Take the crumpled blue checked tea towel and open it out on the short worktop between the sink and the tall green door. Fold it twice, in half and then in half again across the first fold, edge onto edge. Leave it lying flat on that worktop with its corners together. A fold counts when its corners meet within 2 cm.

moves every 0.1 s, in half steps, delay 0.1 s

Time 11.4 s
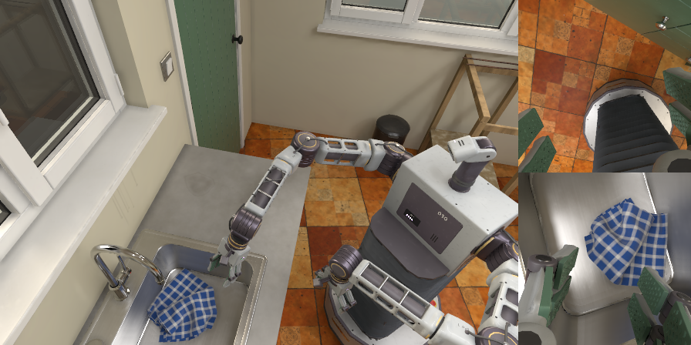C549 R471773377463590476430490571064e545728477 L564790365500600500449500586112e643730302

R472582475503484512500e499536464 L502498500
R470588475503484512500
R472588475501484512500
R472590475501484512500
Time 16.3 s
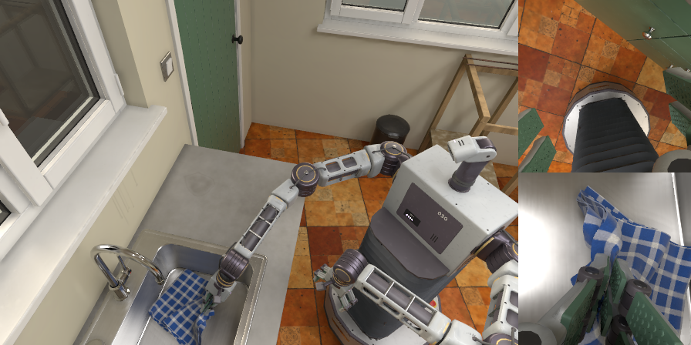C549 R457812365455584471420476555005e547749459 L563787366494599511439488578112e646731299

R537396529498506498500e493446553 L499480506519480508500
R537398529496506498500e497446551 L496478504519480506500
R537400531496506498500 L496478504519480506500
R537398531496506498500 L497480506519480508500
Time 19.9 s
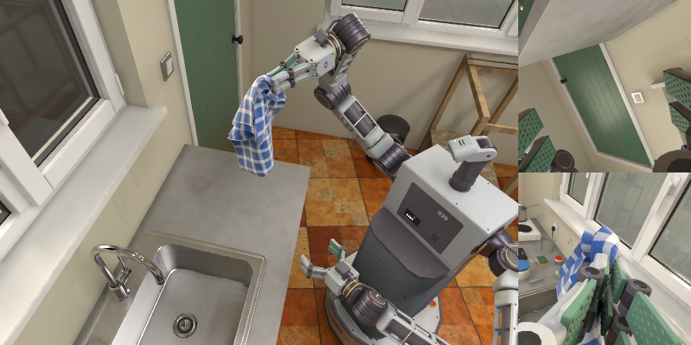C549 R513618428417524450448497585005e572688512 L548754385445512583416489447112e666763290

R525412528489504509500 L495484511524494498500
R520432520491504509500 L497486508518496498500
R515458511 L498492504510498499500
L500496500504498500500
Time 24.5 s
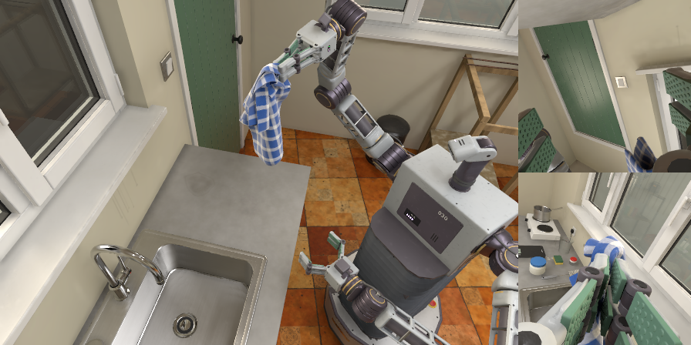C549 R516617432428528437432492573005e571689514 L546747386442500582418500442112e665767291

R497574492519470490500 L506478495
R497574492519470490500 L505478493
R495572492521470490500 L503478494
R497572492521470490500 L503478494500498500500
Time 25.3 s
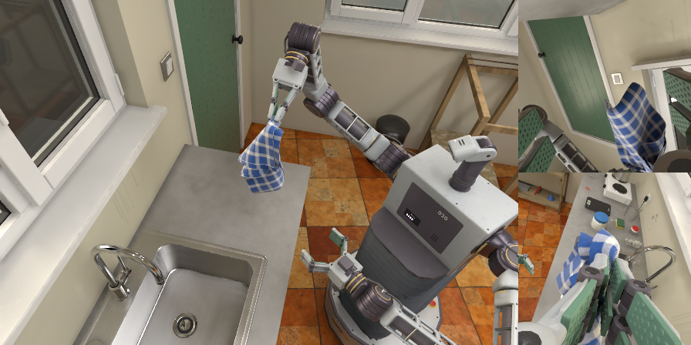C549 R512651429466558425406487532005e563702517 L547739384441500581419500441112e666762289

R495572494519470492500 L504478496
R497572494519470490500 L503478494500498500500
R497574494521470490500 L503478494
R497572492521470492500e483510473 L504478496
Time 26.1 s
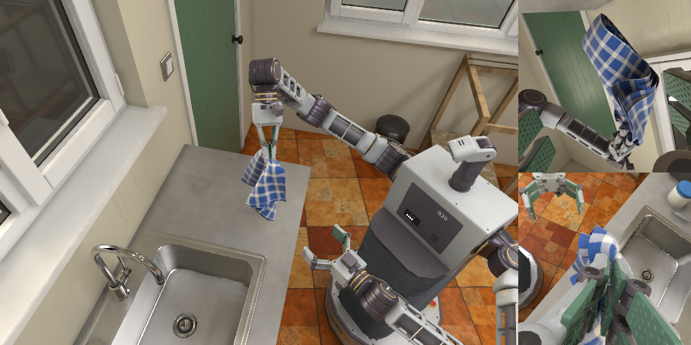C549 R509683427506580440401498487005e557709510 L547731382440500580420500440112e666756288

R504506498
hold
hold
hold
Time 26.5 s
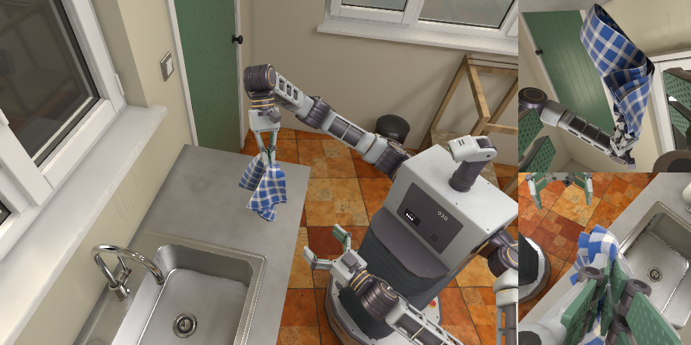C549 R509687426509582443401499483005e556710509 L547730382440500580420500440112e666755288

hold
L504498498
L504498498
hold
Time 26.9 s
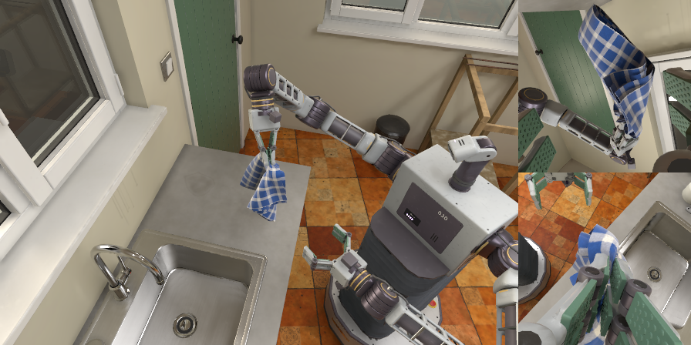C549 R509687426509582443401499483005e556710509 L547730382440500580420500440112e666756288

R504496500500498500500
hold
R504496500
hold
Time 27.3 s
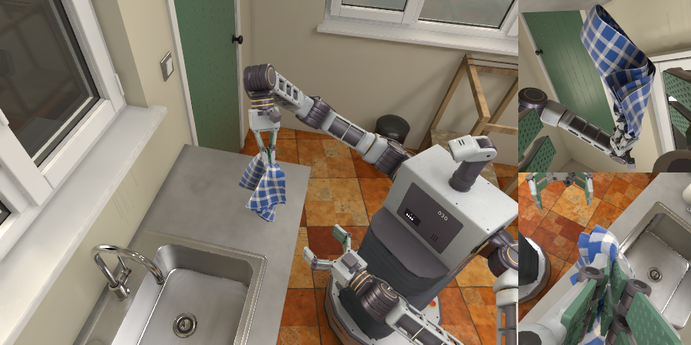C549 R509687426510582443402500482005e556710509 L547731382440500580420500440112e666756288

hold
hold
hold
hold
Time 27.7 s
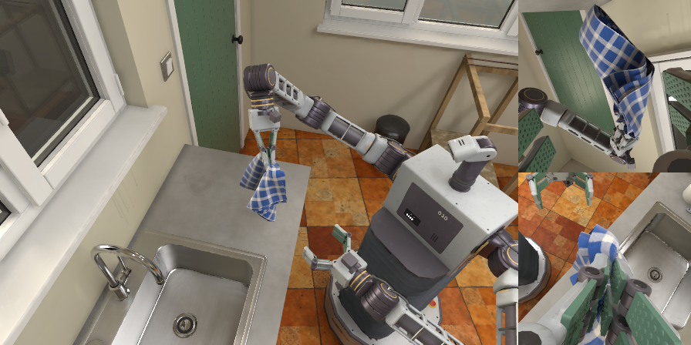C549 R509687426510582443402500482005e556710509 L547731382440500580420500440112e666756288

hold
hold
hold
hold
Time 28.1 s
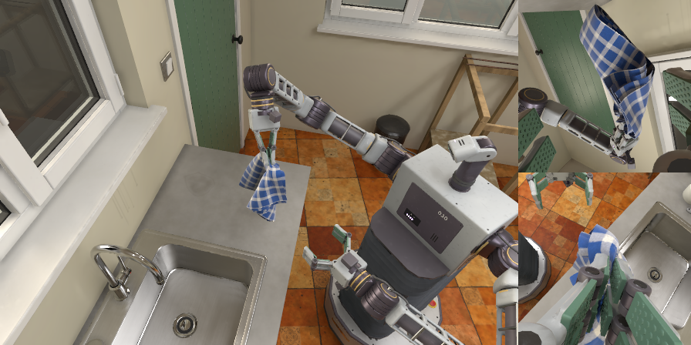C549 R509687426510582443402499482005e556710509 L547731382440500580420500440112e666756288

hold
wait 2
L499498510500490504460
L496500522503482508460
L497500528505480508460
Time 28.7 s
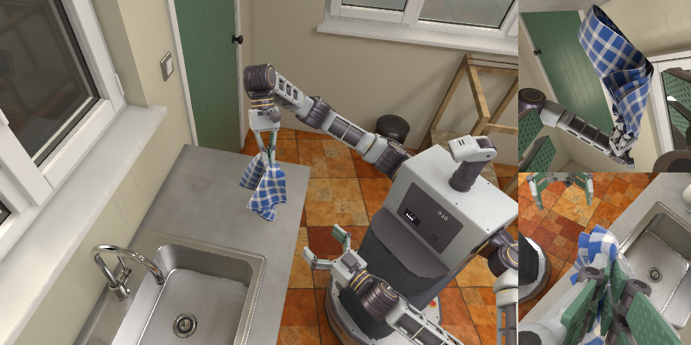C549 R509687426510582443402500482005e556710509 L546731382438499578422500438109e666755288

L498500526505482506460
L500500524505484506460
L500500524505484508468
L498500526503484508500
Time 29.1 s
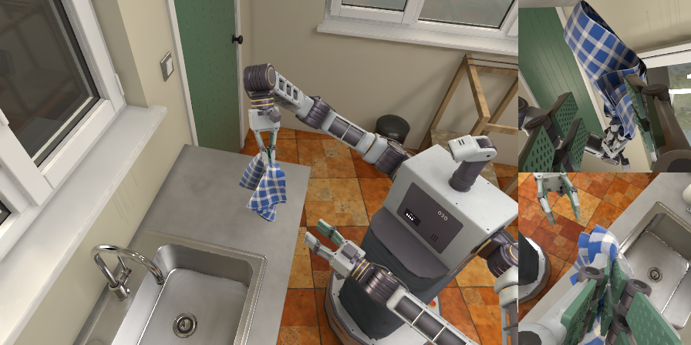C549 R509687427510582443402499482005e556710509 L545731388428493569431498428045e666744288

L498500524503482506500
L498500524505482506500e474440521
L495500529505476508500e460454528
L494504539507472511500e441460540
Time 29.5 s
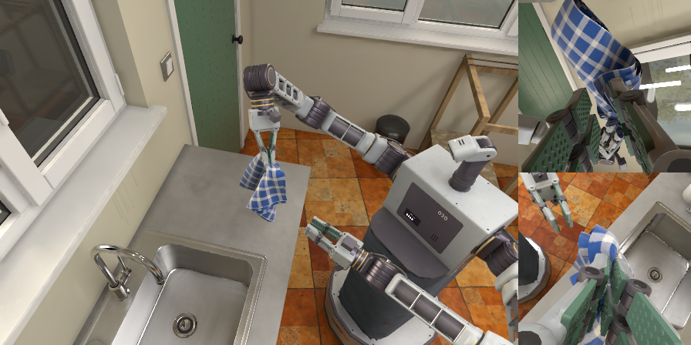C549 R509687427510582443402499482005e556710509 L544732394420487559441497420022e662728291

L492504543507470511500
L494504545507468511500
L492502543507468511500
L490502545507468511500
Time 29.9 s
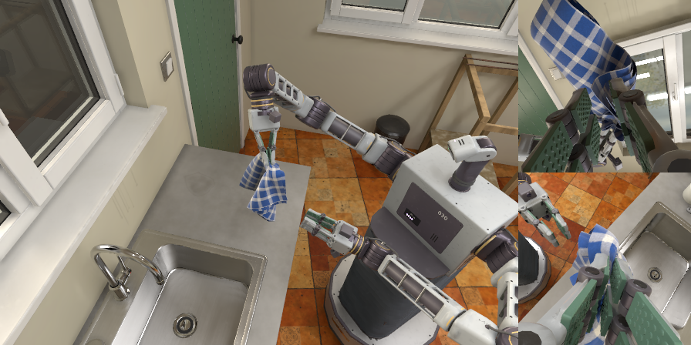C549 R509687427510582443402500482005e556710509 L542733402411478540460497408022e649721300

L482494544507474511500
L472490545505480508500e434508564
L469486535502488504500e453502553
L474484525e473500533
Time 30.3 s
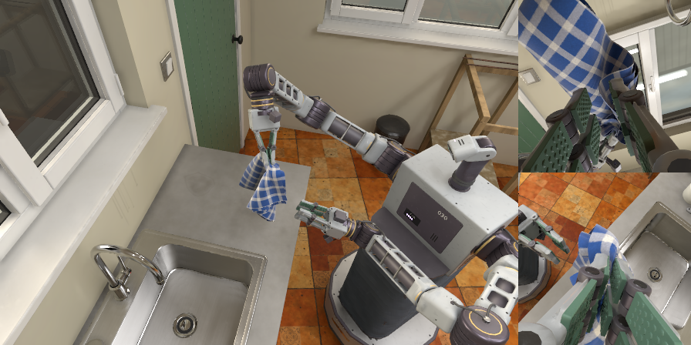C549 R509687427510582443402499482005e556710509 L537733412407470521479499402022e633723314

L487488509e487502515
Le496502504
L504496500
hold
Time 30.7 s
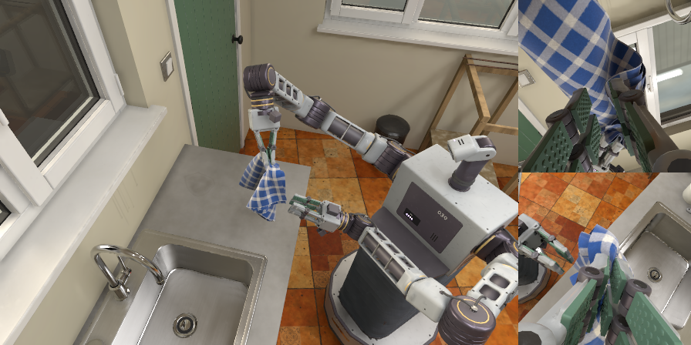C549 R509687426510582443402499482005e556709509 L533731415407469519481500402022e629722318

hold
hold
hold
hold
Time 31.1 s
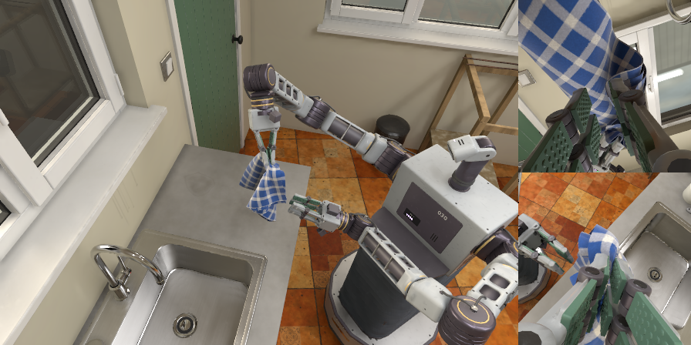C549 R509687427510582443402499482005e556710509 L533732415407469519480500402023e629722318

hold
hold
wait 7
L502496498500500502497
L496494498
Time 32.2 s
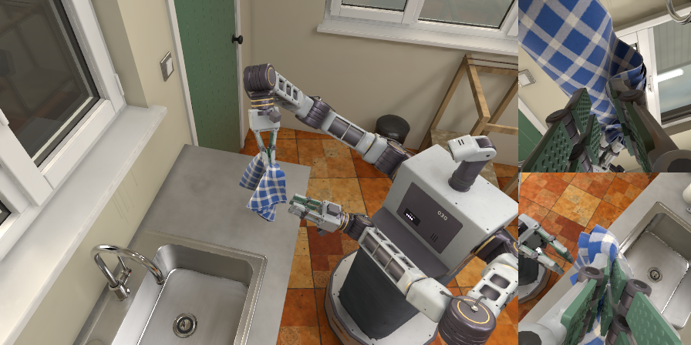C549 R509687427510582443402499482005e556710509 L533731415407469519480499402023e629722318

L488490497
L480486498
L474484500
L470484505
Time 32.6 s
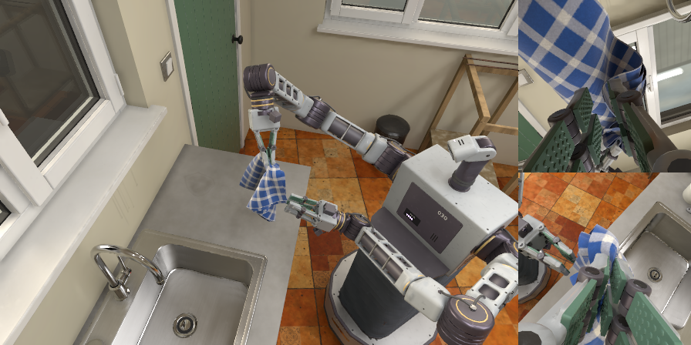C549 R509687426510582443402499482005e556710509 L529730415407469519480499402019e629722319

L471484507
L476486506
L482488502
L494492501
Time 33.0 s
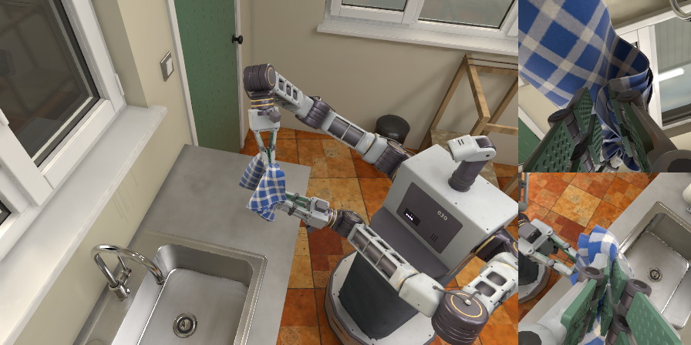C549 R509687427510582443402500482005e556710509 L522727416407469519480499402019e626722322

hold
L504496500
hold
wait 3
L504496500500500500490
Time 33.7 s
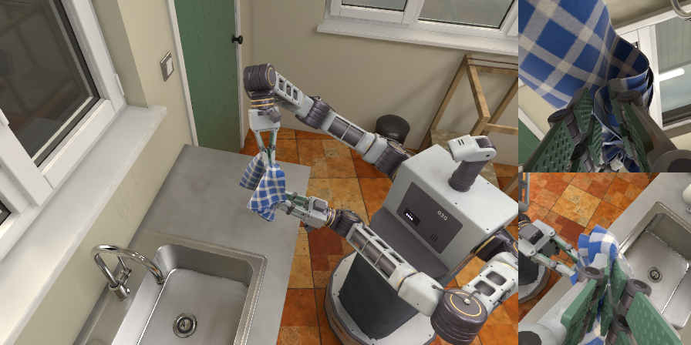C549 R509687426510582443402499482005e556710509 L521727416407469519480499402019e626722322

L504496500500500500490
L504496500500500500491
L504498500500500500495
L504498498500500500495
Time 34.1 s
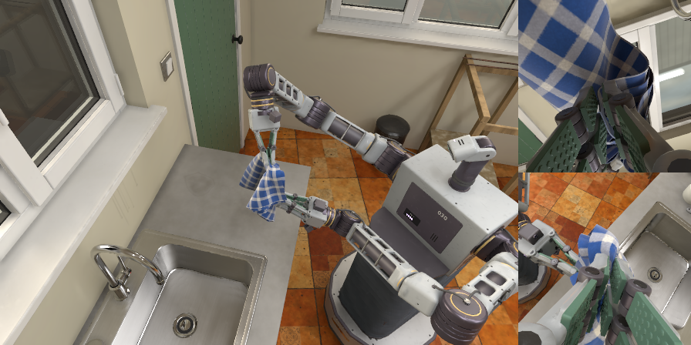C549 R509687426510582443402499482005e556710509 L521727416407469519480499402009e626722322

hold
hold
L504496500
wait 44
R504496500500500500540
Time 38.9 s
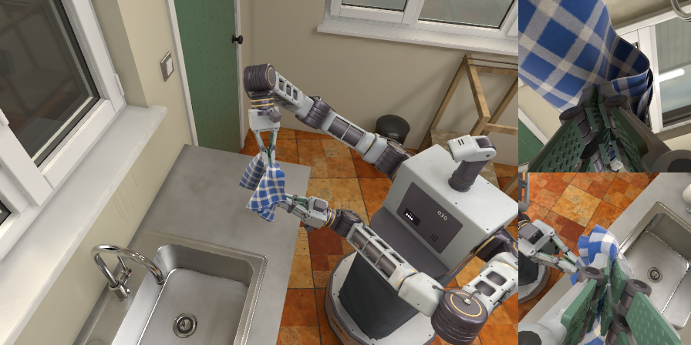C549 R509687426510582443402499482005e556710509 L521727416407469519480499402003e626722322

R504496500500500500540
R504496500500500500540
hold
hold
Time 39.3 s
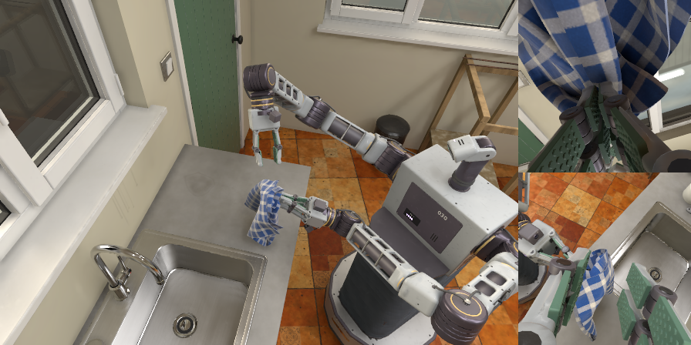C549 R509687427510582443402500482049e556709509 L521727416407469519480499402003e626722322

hold
hold
hold
hold
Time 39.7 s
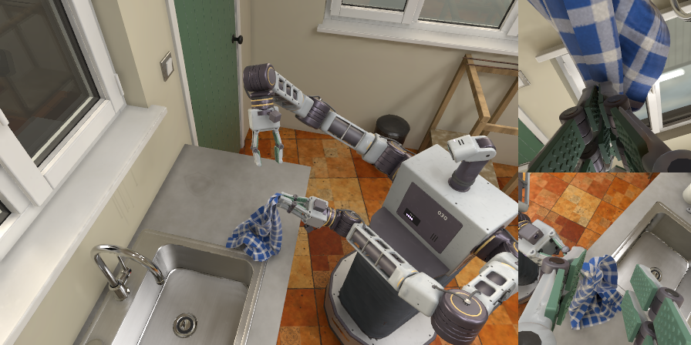C549 R509687427510582443402500482049e556709509 L521727416407469519480499402003e626722322

hold
hold
hold
hold
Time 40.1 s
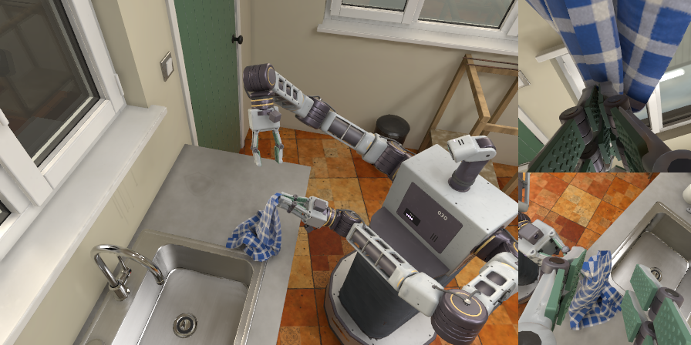C549 R509687427510582443402500482049e556709509 L521727416407469519480499402003e626722322

R503496512499508494500 L508478501508502499500e502492500
R502494526501518488500 L514456501514506497500
R504492538502526484500 L518438502518508496500
R504490542502530480500 L522430504522508496500
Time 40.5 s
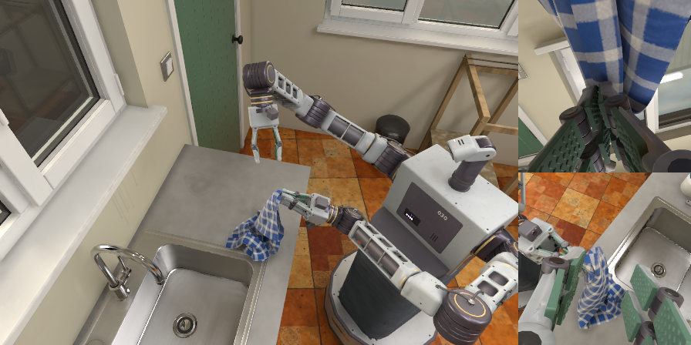C549 R508686430510581443401506491049e556710511 L523721417407469520478506403003e627720322

R502492544502530478500 L522426502524508496500
R502492546502530478500 L520428502524510496500
R500492546502532478500 L516430504524510496500e508486497
R502492544502532480500 L516430504524510496500
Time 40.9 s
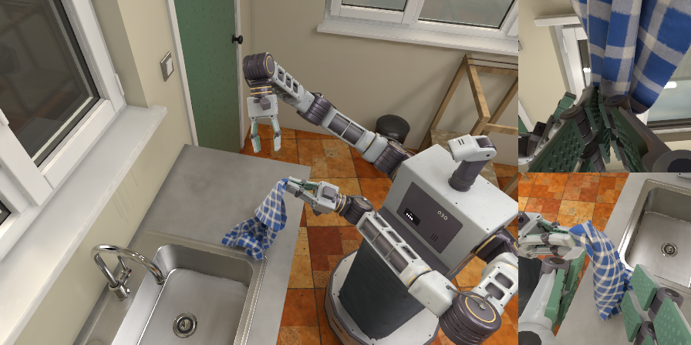C549 R508685440510580441404522514049e558711516 L527707418407469520472524407003e630718319

R502494544502530480500 L514432505522508496500
R504494542502530478500 L513436505522508496500
R502498540500530478500 L511438507524510496500
R502500538500530478500 L509440507524510496500
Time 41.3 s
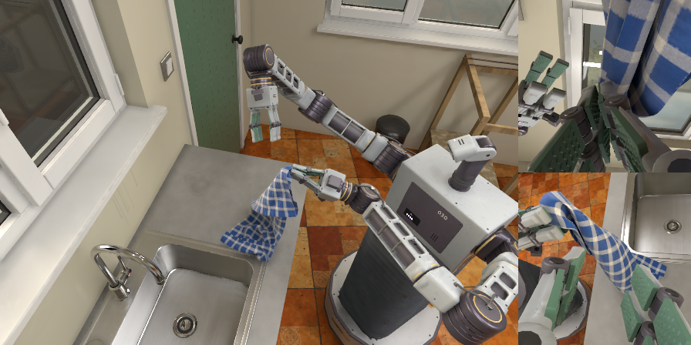C549 R508684450509579440414537536049e560712521 L529693419407469521467540415003e631715319

R504502538502530476500e510504519 L507440507524510496500
R503502536502530476500e512502519 L507440505524508496500
R503504534502530478500 L509442505524508496500
R503508532500528478500 L507442507522510498500
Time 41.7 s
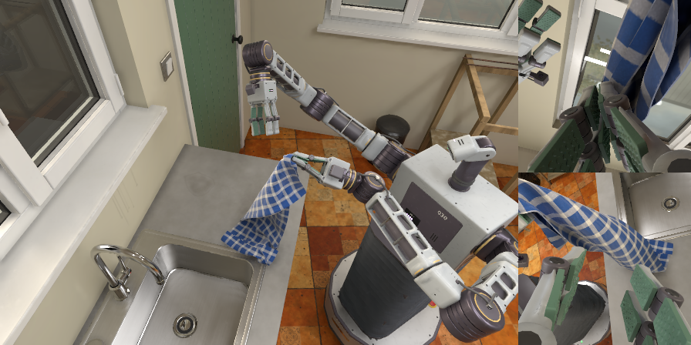C549 R507686458509578438433550554049e563714526 L529681420408469522463556426003e630715321

R505510530500528476500 L507442509522510498500e491494515
R503512528500530476500 L505442508524508496500e492490517
R502514526502530476500 L507442507524508496500
R504516526502528476500 L507442507524510496500
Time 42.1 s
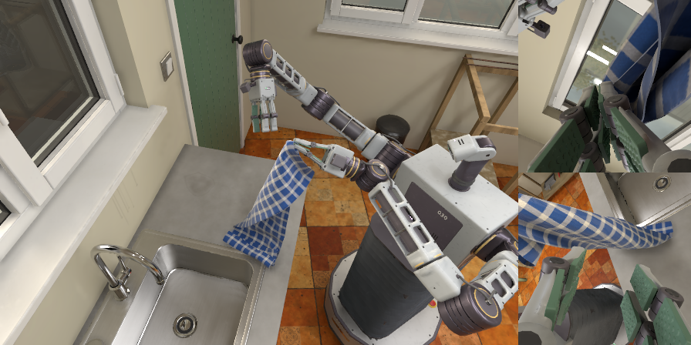C549 R507689465508576436456560567049e565717531 L530669422408468523461569439003e629713324

R504518526500528474500 L505442508524510496500
R504518524500528476500 L505444508524508496500
R502518524500528476500 L507444507522508496500
R504516524500528476500 L507444505522510496500
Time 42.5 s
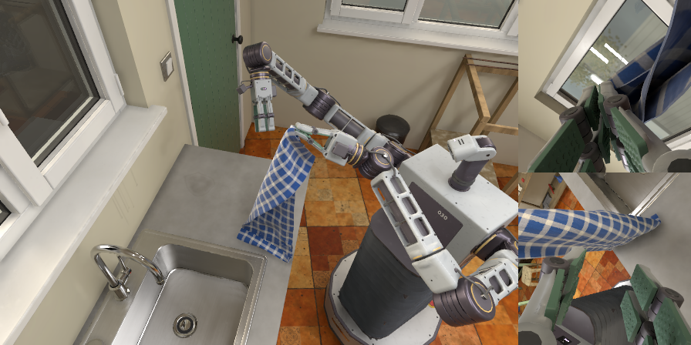C549 R507694470509575434484566573049e567721536 L530657425408467523460580455003e627712328

R504516524500528476500 L507444505524510496500
R504518524500528474500 L505444506524508496500
R502518522500528474500 L505444508524508496500
R502518522500528474500 L505444506524508496500
